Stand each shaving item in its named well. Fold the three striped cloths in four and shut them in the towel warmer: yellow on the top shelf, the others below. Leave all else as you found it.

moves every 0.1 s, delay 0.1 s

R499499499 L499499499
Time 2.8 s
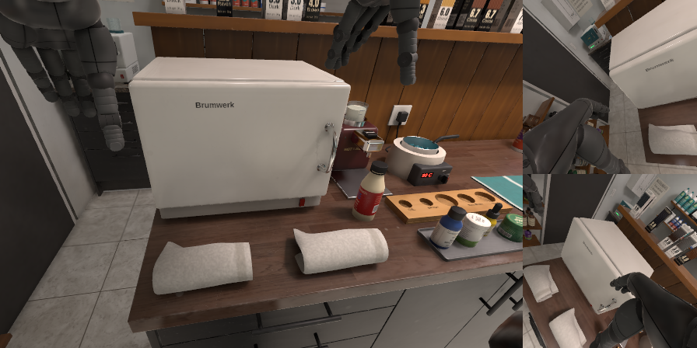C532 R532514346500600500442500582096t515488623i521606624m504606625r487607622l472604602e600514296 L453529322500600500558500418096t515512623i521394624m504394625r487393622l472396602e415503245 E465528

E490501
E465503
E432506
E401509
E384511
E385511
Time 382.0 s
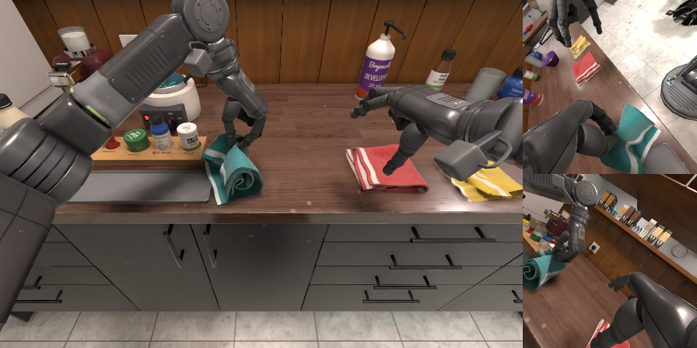C544 R542564338482588544467452581094t515493624i524601625m507601625r490541566l479539560e627539256 L483579357470595500405470499000t518461624i520443625m507449623r490457556l478458551e423557312 E500539

L495507499500500502500
L496510499
L498511500499500499500
L500512500499500497500
L502511499500500495500
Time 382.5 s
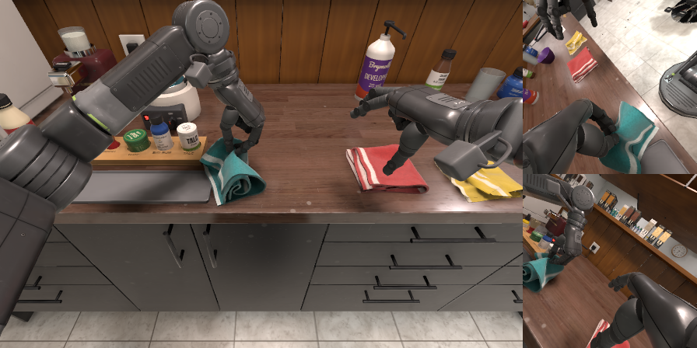C544 R542564338482588544467452581094t515493624i524601625m507601625r490541566l479539560e627539256 L482584357469595500405469500000t518461624i520443625m507449623r490457556l478458551e421559312 E500539

L502511499501500495500
L502511499500500495500
L502509499500500495500
L502508499500500495500
L502507499500500495500
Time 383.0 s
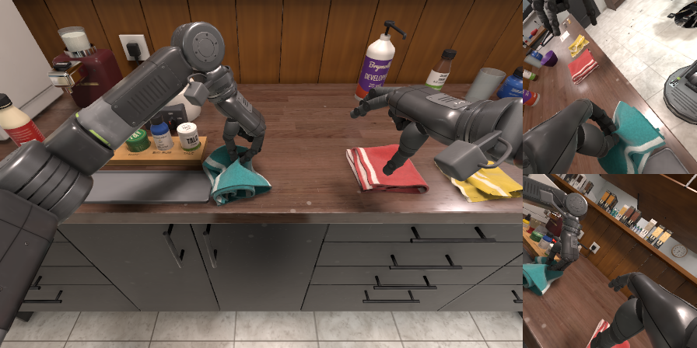C544 R542564338482588544467452581094t515493624i524601625m507601625r490541566l479539560e628539256 L484590357476597500403476500000t518461624i520443625m507449623r490457556l478458551e419565311 E500539

L502506499500500495500
L502505499500500495500
L502506499500500495500
L502507499500500495500i500519492
L502506499500500495500
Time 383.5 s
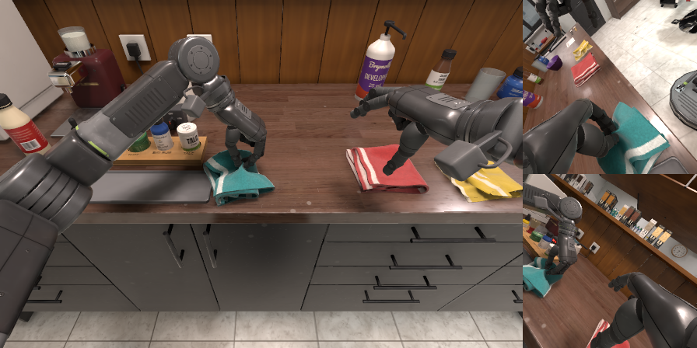C544 R542564338482588544467452581094t515493624i524601625m507601625r490541566l479539560e628539256 L485594357485599500401485500000t518461624i520443625m507448623r490457556l478458551e418570310 E500539

L502506499500500496500m498512493
L502505499501500496500t501467483
L501505499501500496500
L501504499500500496500t500466483
L501503499500500497500
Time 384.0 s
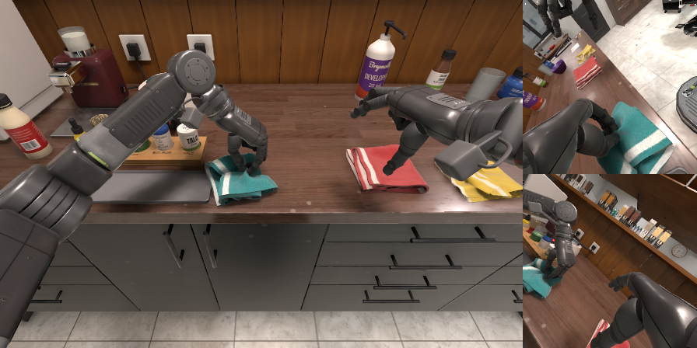C544 R542564338482588544467452581094t515493624i524601625m507601625r490541566l479539560e627539256 L487597357492600500400492500000t520461624i523443626m508448624r490457556l478458551e416574309 E500539

L500502499500500498500m496513493
hold
hold
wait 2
L501500499t500471485i497517493m496510494l501501501
L502500499500500499500t497491495i499502498m497498498r500500503l501502503
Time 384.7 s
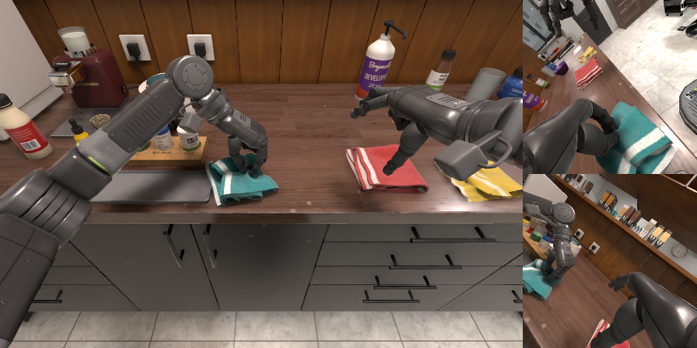C544 R542564338482588544467452581094t515493624i524601625m507601625r490541566l479539560e628539256 L488598357495600500400495500000t520460624i524443626m509448624r490457556l478458551e416575308 E500539

L502500500t496514500i500486500m500481501r500502508l501502506
L501500500t496523501i500481500m501477502r500501506l501502507
L502500499t496526500i500481499m500477501r500501503l500501505
L502500499t498521499i500491499m499489500r500500502
L502500499500500499500t499514499i500498500m500497500l500500501
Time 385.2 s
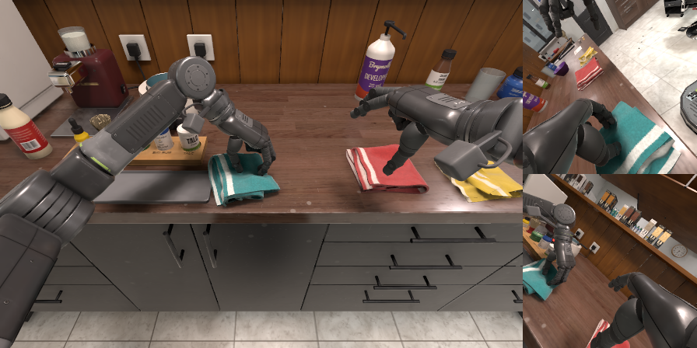C544 R542564338482588544467452581094t515493624i524601625m507601625r490541566l479539560e628539256 L489599357496600500400496500039t515479624i524425626m507425625r490459563l479461558e417575308 E500539

L501500499r500500502
L501500499t500499500r500501502
L501500499t501480499i499507499m500507498r500501499l500500499
L502500499500500499500t503466494i499513497m499512496r500500497l500500497
L502500499t503464491i499516496m499515495l501500497
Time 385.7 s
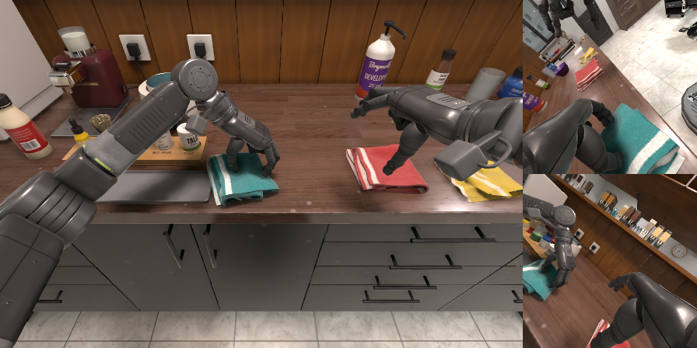C544 R542564338482588544467452581094t515493624i524601625m507601625r490541566l479539560e628539256 L490599357497600500400497500047t515486623i523424625m507424625r490460565l479461559e417576309 E500539

Lt502480495i499510498m500510498r500500497
Lt500498501i500504500m500504501r500500497l501499498
Lt499504503i500502501m500501502l500500498
Lt499505503r500500497l500500498
Lt499505502i500501501m500501501l500500498
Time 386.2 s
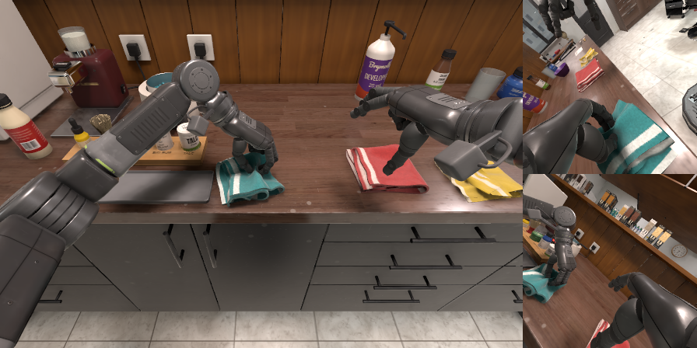C544 R542564338482588544467452581094t515493624i524601625m507601625r490541566l479539560e628539256 L491600357497600500400497500011t516462621i523436624m506436623r490460560l479460555e418576309 E500539

Lr500499498l500499498
Lt499504501l500499499
Li501501500r499499501l500499501
Lt500503501r499500502l500500502
Lt500503501m500499501r500500503l500501503
Lr500500503
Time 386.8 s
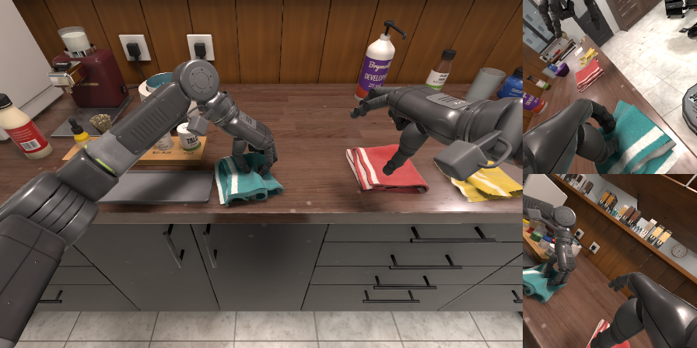C544 R542564338482588544467452581094t515493624i524601625m507601625r490541566l479539560e627539256 L491600357497600500400497500016t515468623i524437625m506437624r490459560l478459554e418576309 E500539

Li500499501r500500503l501501502
hold
L499497499l501500501
L500494499500500502500i500501500r500500501l500500501
L501488499501500503500l500500501e504486505
L503482499501500505500r500501501
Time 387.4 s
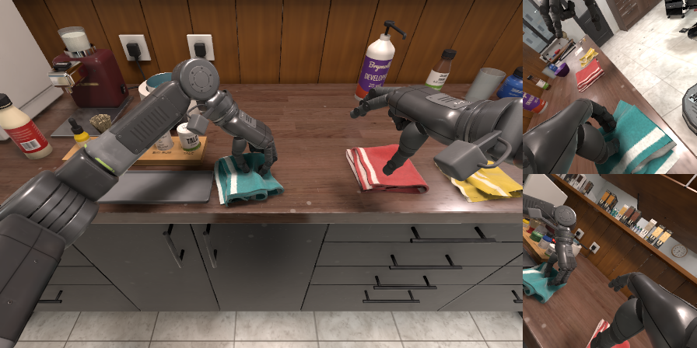C544 R542564338482588544467452581094t515493624i524601625m507601625r490541566l479539560e628539256 L491599357497600500400497500018t516469624i524436626m506436625r490459563l479461557e418576309 E500539

L506480500500500506500
L511485499500500507500m500501500
L513490499500500507500t500506501i500494500m500495500r500500502l500500502
L512494499500500506500t500512501i500488500m500489500
L509496499500500505500t500513500i500487500m500488500
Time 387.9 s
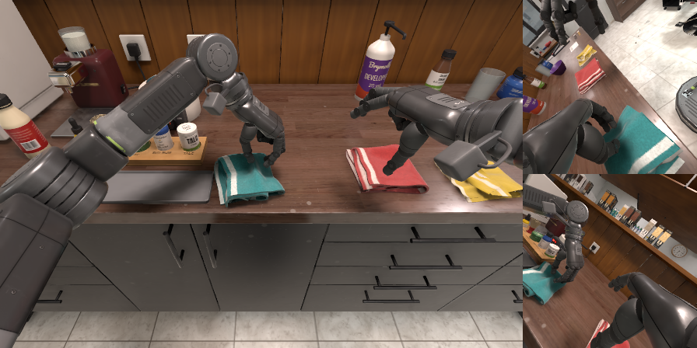C544 R542564338482588544467452581094t515493624i524601625m507601625r490541566l479539560e627539256 L495592357486599500401486500021t515471624i524435626m506435625r490460565l479461558e424567312 E500539

L507497500501500504500
hold
L501498499
hold
hold
L499500499500499500500t500502500i500498500m500497500
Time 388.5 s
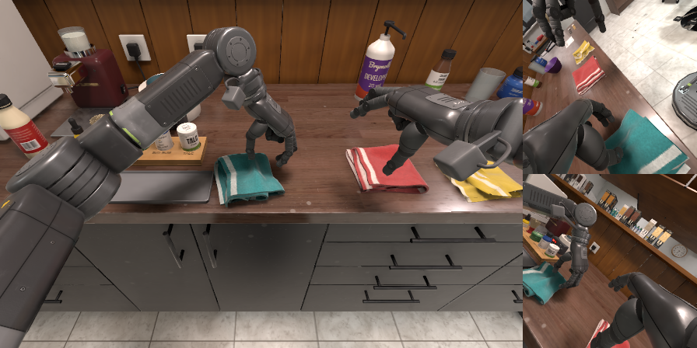C544 R542564338482588544467452581094t515493624i524601625m507601625r490541566l479539560e627539256 L498591357480598501402480500046t515484624i524423626m506423625r490460566l478461560e429564313 E500539

L499500499500498500500t500507500i500493500m500493500
L499501499500497500500
L499501498500496500500
L499502498500495500500
L499501498500495499500
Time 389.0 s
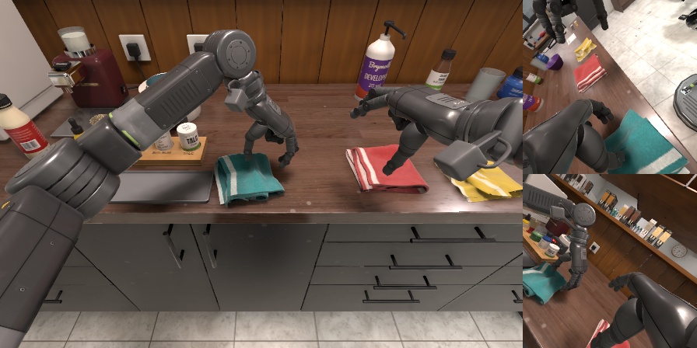C544 R542564338482588544467452581094t515493624i524601625m507601625r490541566l479539560e627539256 L498591357480598499402480495059t515490624i524416626m506416625r490460566l478461560e429565313 E500539

L500501499500495499500
L500502499500494500500
L499502499500494500500
L499502498500495500500
L499502498500495500500
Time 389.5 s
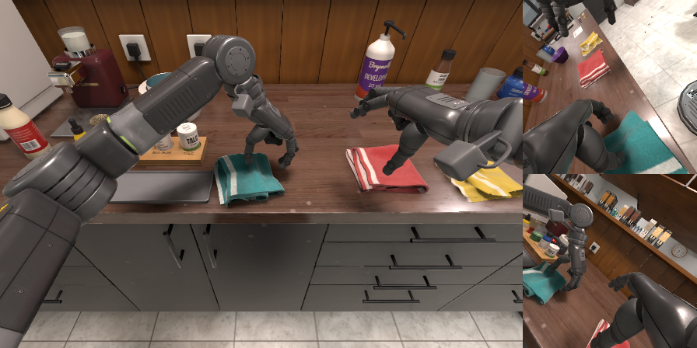C544 R542564338482588544467452581094t515493624i524601625m507601625r490541566l479539560e627539256 L498593357480598497403480486059t515490624i524416626m506416625r490460566l478461560e427566313 E500539

L499502498500494500500
L499502499500494499500
L499504499500495499500
L498508499500495500500
L498511498500496500500
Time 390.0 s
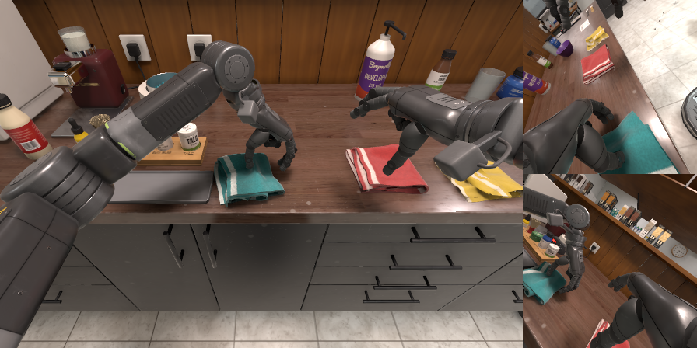C544 R542564338482588544467452581094t515493624i524601625m507601625r490541566l479539560e627539256 L498595357481598495405481477059t515490624i524416626m506416625r490460566l478461560e426568312 E500539

L498511498
L498510499500499500500
L498507499
L498505499
L498502499
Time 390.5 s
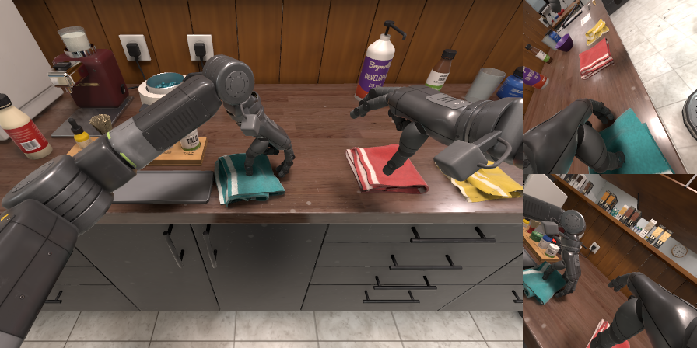C544 R542564338482588544467452581094t515493624i524601625m507601625r490541566l479539560e627539256 L498600356481598494406480473059t515490624i524416626m506416625r490460566l478461560e424571311 E500539

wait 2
Lt500501501
L499500499
L499501499
L498502499t499500500
L498502499
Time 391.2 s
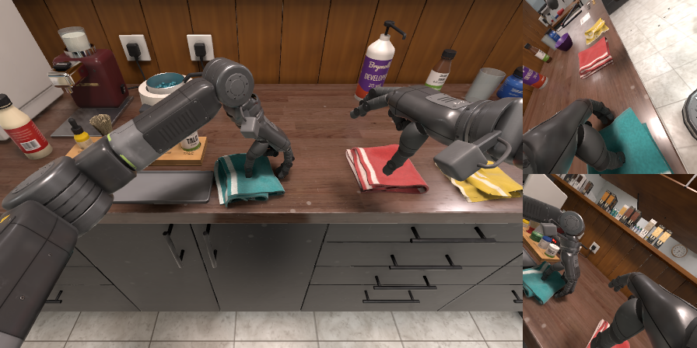C544 R542564338482588544467452581094t515493624i524601625m507601625r490541566l479539560e627539257 L498601356481598494406480473060t515491625i524416626m506416625r490460566l478461560e424571311 E500539

hold
L499501499
hold
L499501499
hold
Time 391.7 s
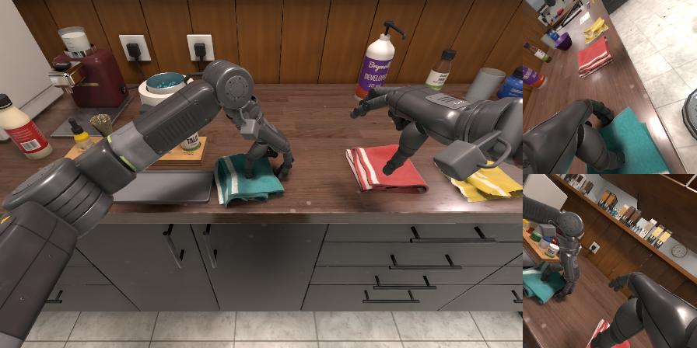C544 R542564338482588544467452581094t515493624i524601625m507601625r490541566l479539560e627539257 L498602357481598494406480473059t515491625i524416626m506416625r490460566l478461560e424572311 E500539

L498501499
Lt499501499
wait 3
Lt500494501i500504500m500505500
hold
Li500505500m500505500
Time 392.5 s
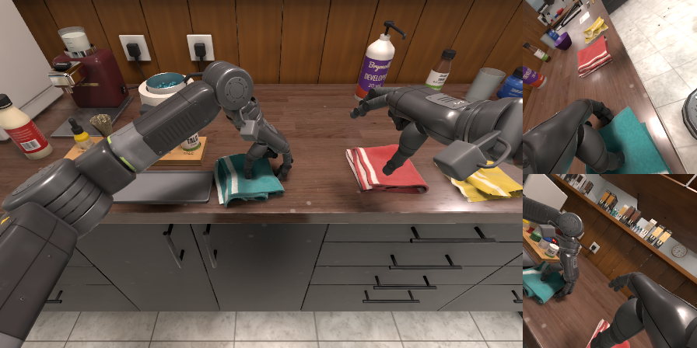C544 R542564338482588544467452581094t515493624i524601625m507601625r490541566l479539560e627539257 L497602356481598494406480473056t515489624i524418626m506419625r490460566l478461560e424572311 E500539

Lt500496500i500505500m500505500
L500500499i500505500m500505500
L500501499t500496500i500506500m500505500
L499502499t500495500i500506500m500505500
Li500506500m500505500
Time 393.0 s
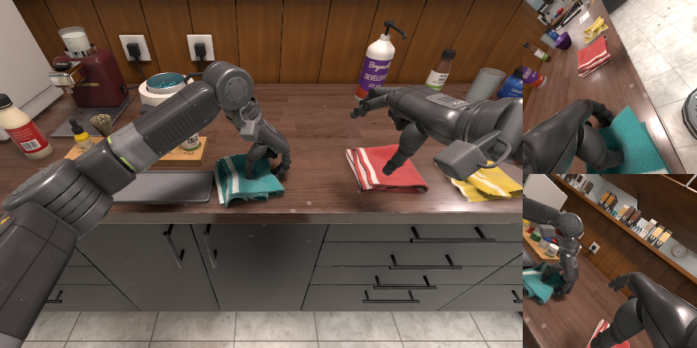C544 R542564338482588544467452581094t515493624i524601625m507601625r490541566l479539560e627539257 L497603356481598494406480473046t515487625i524426626m506426625r490460566l478461560e424572311 E500539

Li500506500m500505500
L500501499t500494500i500506500m500505500
L500502499i500506500m500505500
Lt500498500i500507500m500505500
Li500507500m500505500
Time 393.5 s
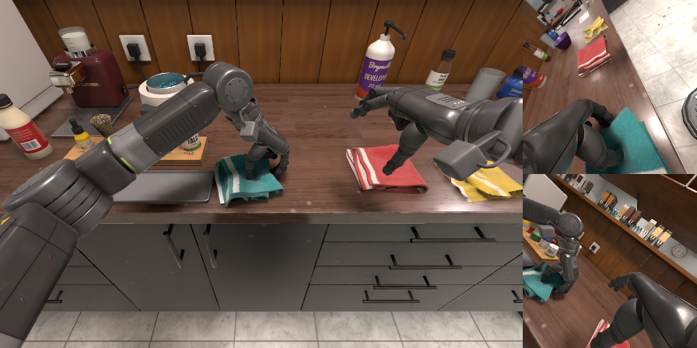C544 R542564338482588544467452581094t515493624i524601625m507601625r490541566l479539560e627539257 L497603357481598494406480473037t515486625i524435626m506434625r490460566l478461560e424572311 E500539

Li500507500m500505500
L499502499i500507500m500505500
Li500507500m500505500
Li500508499m500505500
Li499508499m500505500
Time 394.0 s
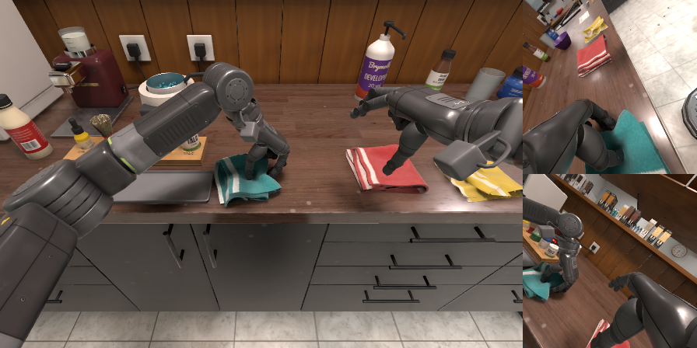C544 R542564338482588544467452581094t515493624i524601625m507601625r490541566l479539560e627539257 L497603356481598494406480473029t515487625i524445626m506442626r490460566l478461560e424572311 E500539

Li499507499m500506500
Lm500506500
Lm500506499
Lm500506500
L498502499t501480498i498505498m500506497r500500499l500500499
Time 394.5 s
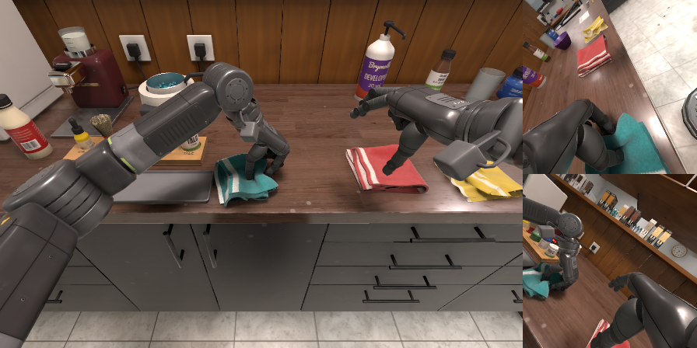C544 R542564338482588544467452581094t515493624i524601625m507601625r490541566l479539560e627539257 L497603356481598494406480473021t515487625i523454624m506450626r490460566l478461560e424572311 E500539

Lt502466493i496511495m499511493r500500497l501500497
Lt504455486i494515492m498515489
Lm498514491r500500497l501499497
Lt504461486i495513493m498514492r500500497l501500498
Lt504461486m498515492l500500498
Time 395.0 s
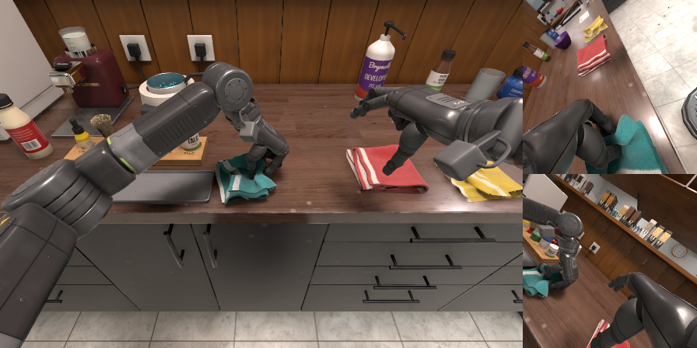C544 R542564338482588544467452581094t515493624i524601625m507601625r490541566l479539560e628539257 L497603357480598494406480473008t515479624i523456624m506454624r490460562l479460556e424572311 E500539

Lt504460486m498515491r500500497l500500498
L500502500l500500498
Lt504459485r500499497l500499498
L500502499l500499498
Lr500499498l500499498
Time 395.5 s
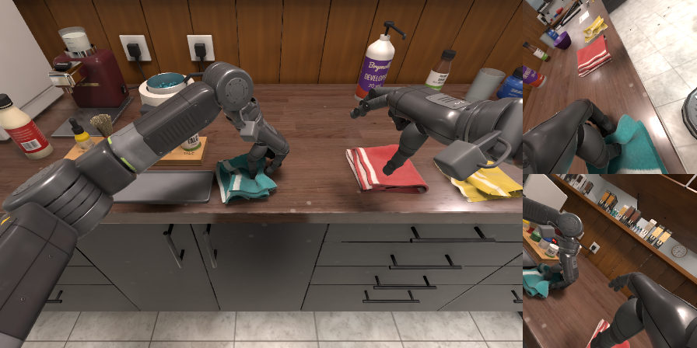C544 R542564338482588544467452581094t515493624i524601625m507601625r490541566l479539560e628539257 L497603357480598494406480473008t515478624i523455624m506455624r490459558l479460553e424572311 E500539

Lr500499498
Ll500499499
Lr499499499
Lr499498499
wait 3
L498498499500500498500
L497494498501500497500
L495489497501500496500
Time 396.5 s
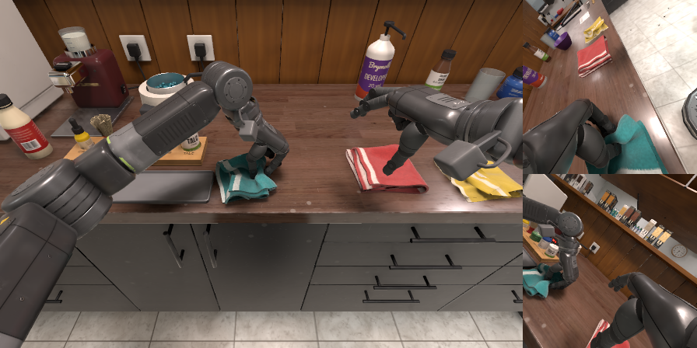C544 R542564338482588544467452581094t515493624i524601625m507601625r490541566l479539560e627539257 L497602356481598494406481473007t515477624i523455624m506454625r490457556l478458551e424572311 E500539

L493485497501500496500
L492481496501500495500
L492478496502499495500
L493477496502498494500
L493477496501498495500
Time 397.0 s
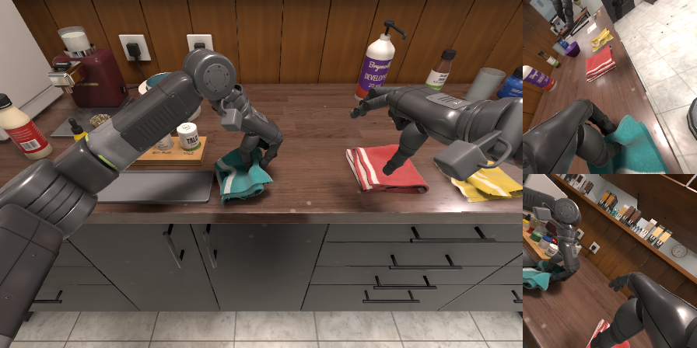C544 R542564338482588544467452581094t515493624i524601625m507601625r490541566l479539560e627539256 L494594355489599497405488472007t515476624i523454624m506454625r490457556l478458551e419572310 E500539

L494478496501497495500
L495477497502496496500
L496477497502496496500
L496477496501496496500
L495477496501496496500
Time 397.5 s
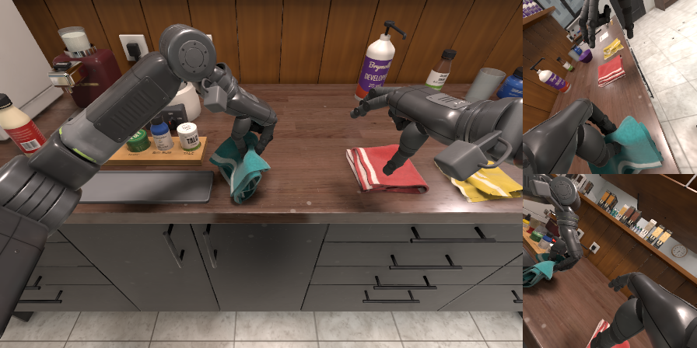C544 R542564338482588544467452581094t515493624i524601625m507601625r490541566l479539560e628539256 L492583354497600499406497467007t515476624i523454624m506453625r490457556l478458551e414569309 E500539

L495477496502496496500
L495478496502496496500
L496478497501495496500
L496478497501495496500
L496478496502496496500
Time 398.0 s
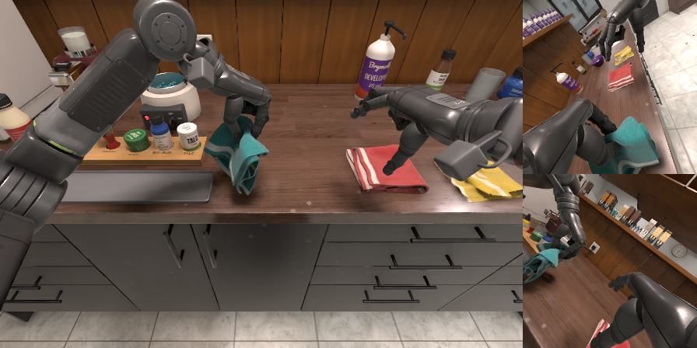C544 R542564338482588544467452581094t515493624i524601625m507601625r490541566l479539560e628539256 L491572353504600501409504459007t514475624i523454624m506453626r490457556l478458551e411566308 E500539

L495480496502497496500e493492498
L496484497501497497500
L497488498501497497500
L498491499
L498495499
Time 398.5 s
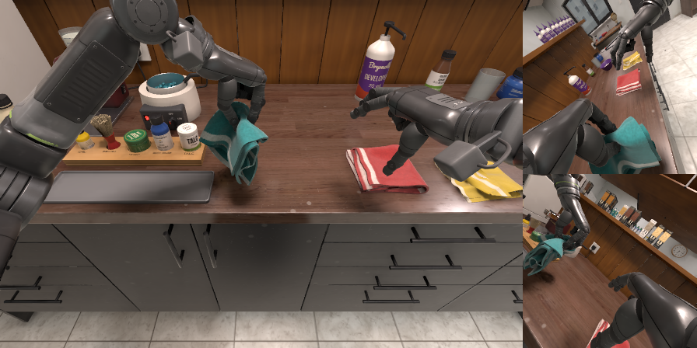C544 R542564338482588544467452581094t515493624i524601625m507601625r490541566l479539560e628539257 L490564352509599505412510454007t514475624i523454624m506452626r490457556l478458551e409563308 E500539

hold
hold
hold
hold
hold
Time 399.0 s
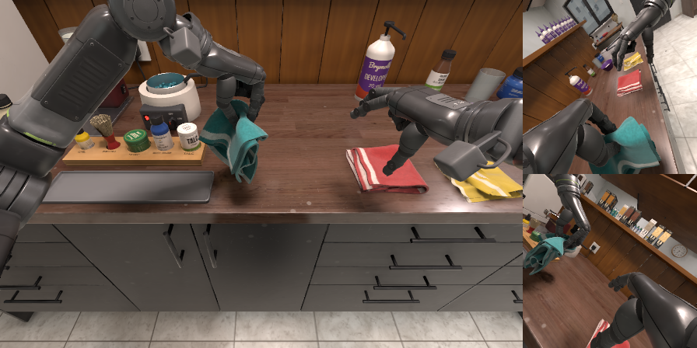C544 R542564338482588544467452581094t515493624i524601625m507601625r490541566l479539560e628539257 L490563352509599505412510454007t514475624i523454624m506452626r490457556l478458551e408562308 E500539

hold
hold
hold
R499496498e500504502 L499495498
R499489498e501505503 L499488498e504495499
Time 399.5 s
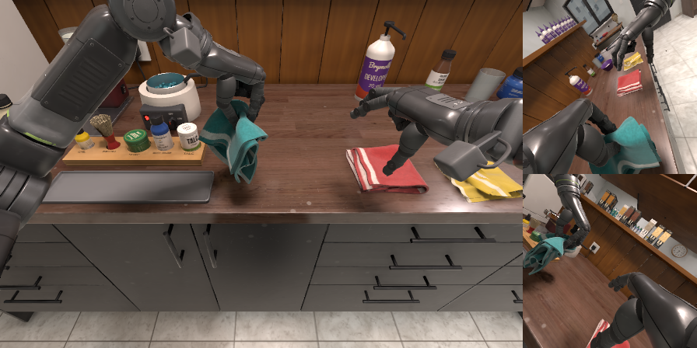C544 R542564338482588544467452581094t515493624i524601625m507601625r490541566l479539560e628539257 L490564352509599504412510454007t514475624i523454624m506452626r490457556l478458551e409562308 E500539

R499481498e501502504 L499480498e508489498
R499473498501500500500e500496504 L500474498e509484497
R499472498e499493504 L499472498501500500500e508480497
R499476499e499491503 L499475499e507481497
R499478500e498490503 L499478499e506482497
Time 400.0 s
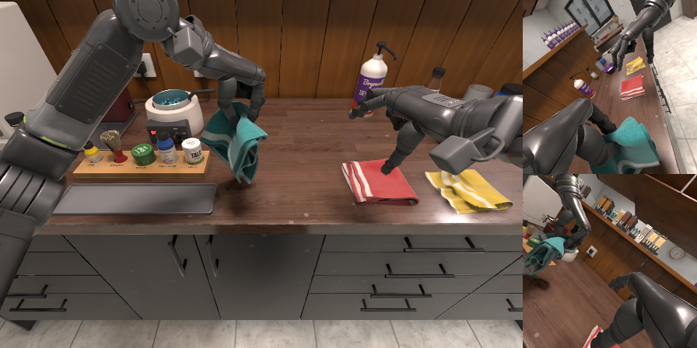C542 R542563342482587545467451581094t515493624i524601625m507601625r490541566l479539560e628548263 L490562356509599505412511454007t514475624i523454624m506452626r490457556l478458551e412565311 E500539

R499479500e498489502 L499480499e505482497
R499480499e498489502 L499480499e504482497
R499481499e498490502 L498480500e504483497
R499480499500500500500e498492504 L499480499e505484497
R499481500e497493504 L499482499e505485497
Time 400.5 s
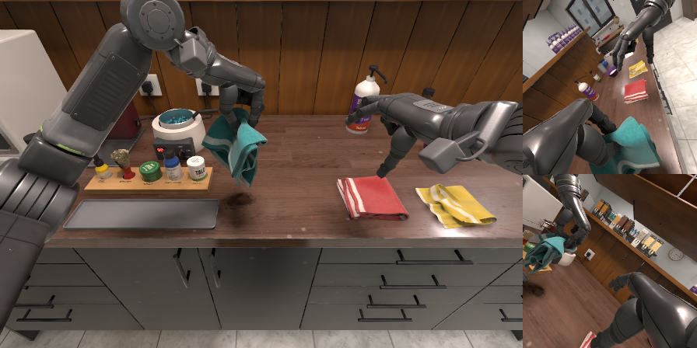C540 R543564346482587545467451581094t515493624i524601625m507601625r490541566l479539560e627554267 L490563360509599505412511454007t514475624i523454624m506452626r490457556l478458551e414567313 E500539

R498487500e497497504 L499488499499500500500e505489497
Re498504504 Le503497498
hold
L499499499
R499497498500500500500 L499496499
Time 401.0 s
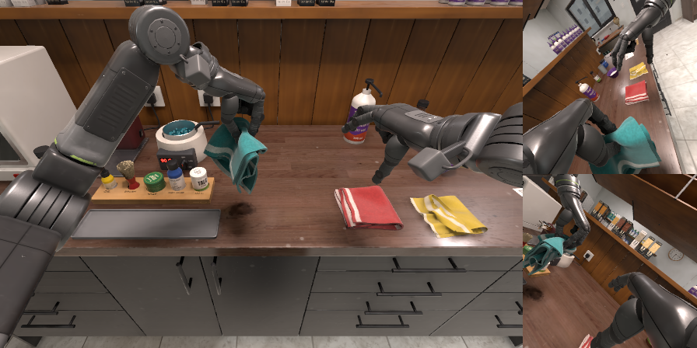C540 R542567348482588545467452581094t515493624i524601625m507601625r490541566l479539560e626560270 L490566361509599504412510454007t514475624i523454624m506452626r490457556l478458551e416570314 E500539

hold
hold
hold
hold
R499498499
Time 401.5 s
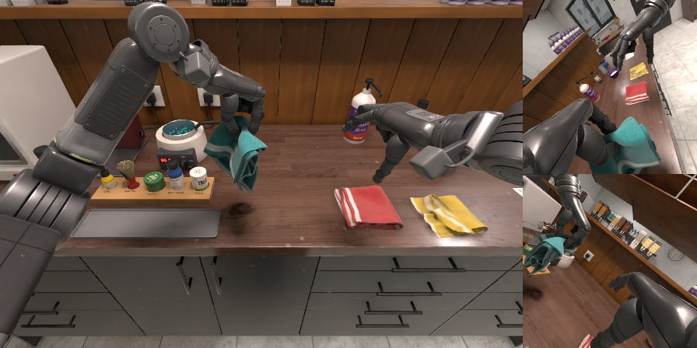C540 R542567348482588544467452581094t515493624i524601625m507601625r490541566l479539560e626560270 L490566362509599504412510454007t514475624i523454624m506452626r490457556l478458551e416570314 E500539

hold
B500502500
B500507500
B499514500
B498522500
B498530500
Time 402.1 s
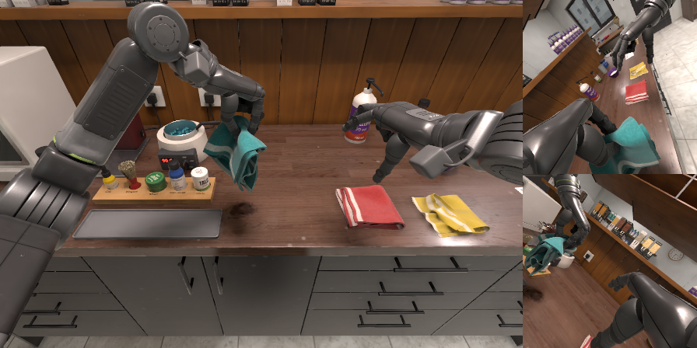C540 R542567348481588544467452581094t515493624i524601625m507601625r490541566l479539560e624560271 L489566361509600504412510454007t514475624i523454624m506452626r490457556l478458551e415570314 E500539

B498537500
B497543500
B497549500
B496555500
B496559500
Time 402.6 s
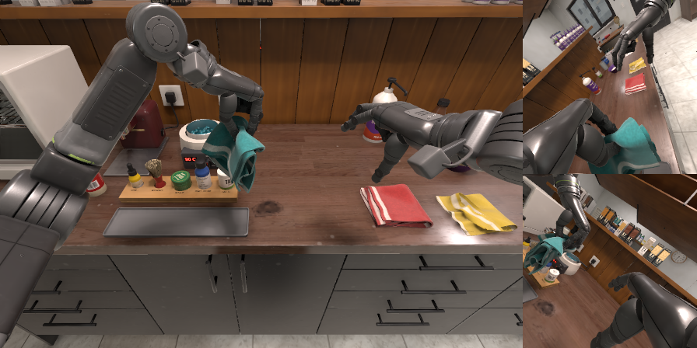C540 R542566348481588544467452581094t515493624i524601625m507601625r490541566l479539560e625560271 L489566361509599504412510454007t514475624i523454624m506452626r490457556l478458551e415570314 E500539

B496564500
B496568500
B495570501
B495572501
B495572500
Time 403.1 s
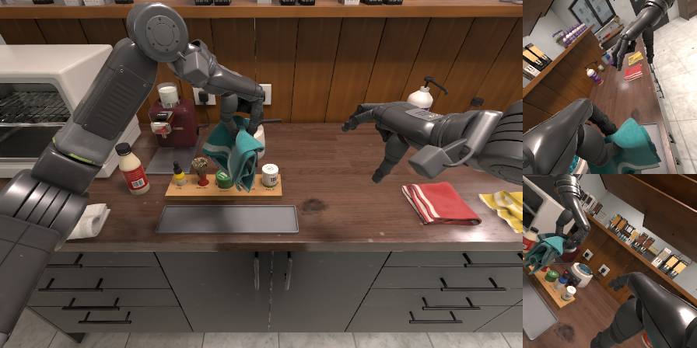C540 R542567348481588544467452581094t515493624i524601625m507601625r490541566l479539560e625560271 L489566362509599504412510454007t514475624i523454624m506452626r490457556l478458551e415570314 E500539

B495574500
B495573500
B496570500
B496568500
B496565500
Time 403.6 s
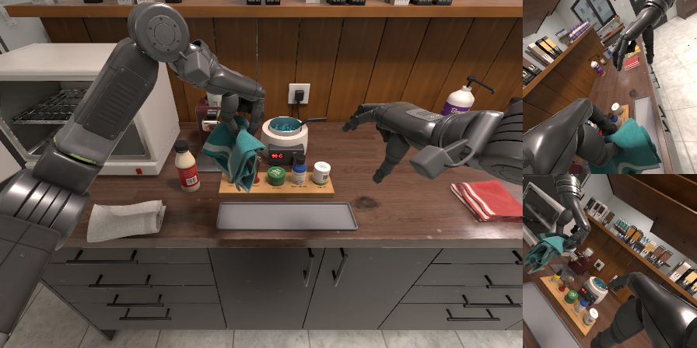C540 R543566348482588545467452581094t515493624i524601625m507601625r490541566l479539560e626560271 L490566362509599504412510454007t514475624i523454624m506452626r490457556l478458551e417570314 E500539

B496560500
B496556500
B497551501
B497545501
B497538500
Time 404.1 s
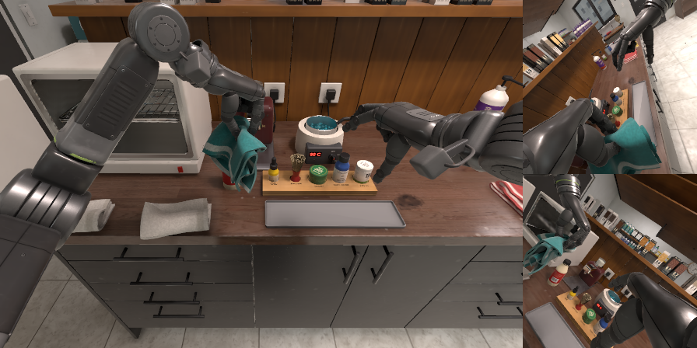C540 R543566348482588544467452581094t515493624i524601625m507601625r490541566l479539560e626560271 L490566362509599504412510454007t514475624i523454624m506452626r490457556l478458551e417570314 E500539

B498532500
B499525500
B499517500
B499509500
hold
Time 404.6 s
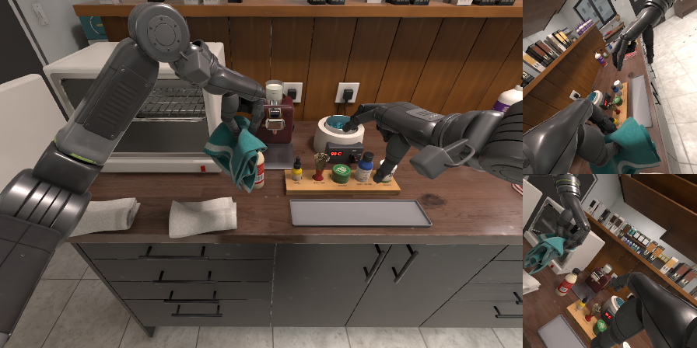C540 R543566348482588544467452581094t515493624i524601625m507601625r490541566l479539560e627560270 L490566362510599504412511454007t514475624i523454624m506452626r490457556l478458551e417570314 E500539

hold
hold
hold
hold
hold
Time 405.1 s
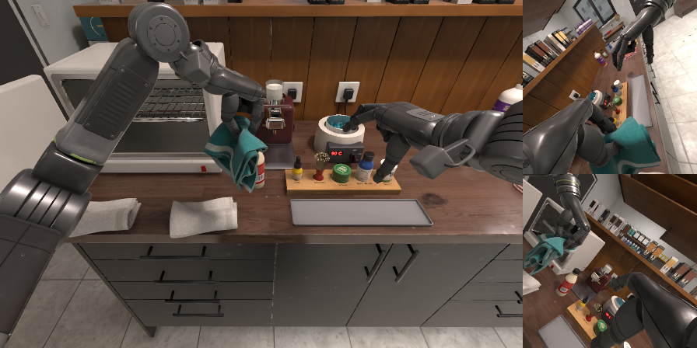C540 R542567348481588544467452581094t515493624i524601625m507601625r490541566l479539560e625560270 L490566362509599504412510454007t514475624i523454624m506452626r490457556l478458551e416570314 E500539

hold
hold
hold
hold
hold
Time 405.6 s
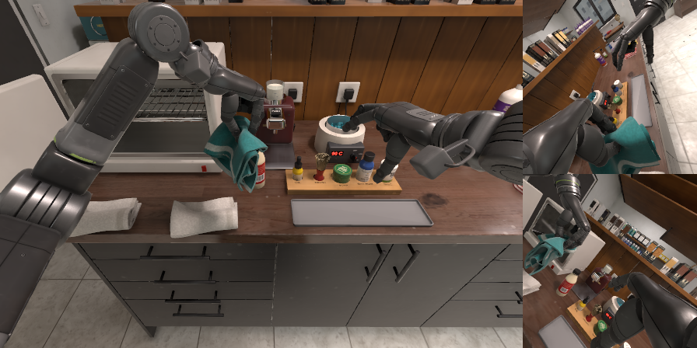C540 R542566348482588544467452581094t515493624i524601625m507601625r490541566l479539560e626560270 L490566362509599504412510454007t514475624i523454624m506452626r490457556l478458551e416570314 E500539

hold
hold
hold
hold
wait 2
L493499499501498499500
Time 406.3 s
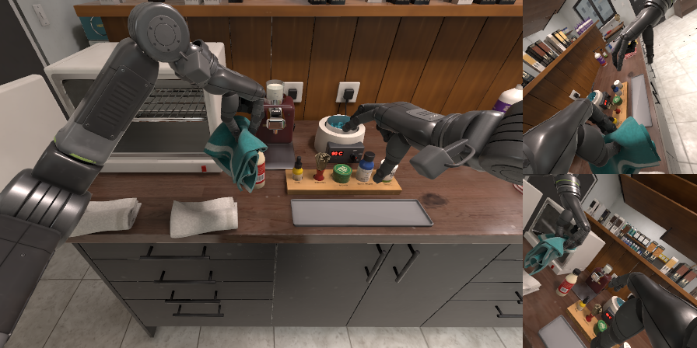C540 R542566348482588544467452581094t515493624i524601625m507601625r490541566l479539560e626560270 L490566362509599504412510454007t514475624i523454624m506452626r490457556l478458551e416570314 E500539

L486500499503496497500
L478501499504493496500
L473501499504492495500
L469502500505490494500
L467502501506489494500m497518488
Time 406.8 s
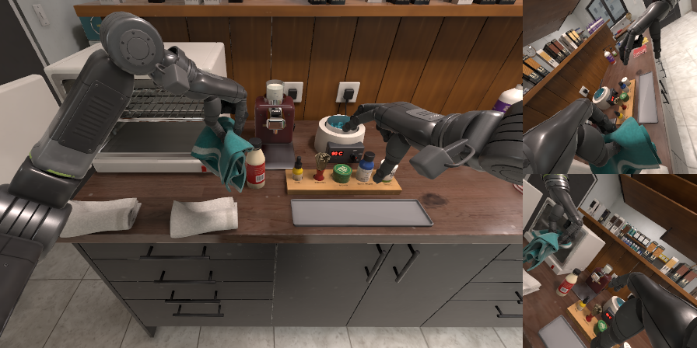C540 R542566348481588544467452581094t515493624i524601625m507601625r490541566l479539560e626560271 L481566362514598511417518447007t513475624i523454624m506452626r490457556l478458551e409574311 E500539

L467502500506489494500
L466502500506489494500
L466503500506489493500
L466503501507489493500
L466502500507489494500
